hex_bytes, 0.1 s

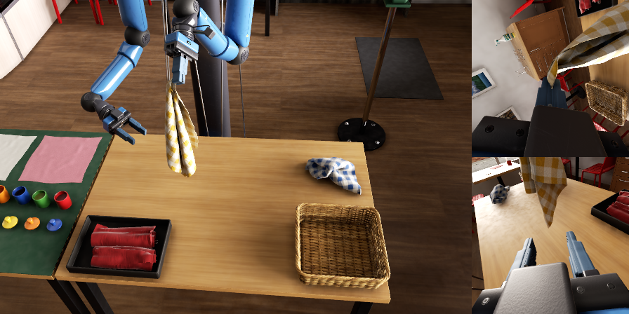R -387 993 1084, 80 29 -53, -55 0 -83, 49. L -186 679 975, -9 54 -84, 52 74 42, 3. Base. Camera 1156, -2 72 70, 100 3 0

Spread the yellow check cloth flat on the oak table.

8008008008008008007BA800800800800800800FFF800800800
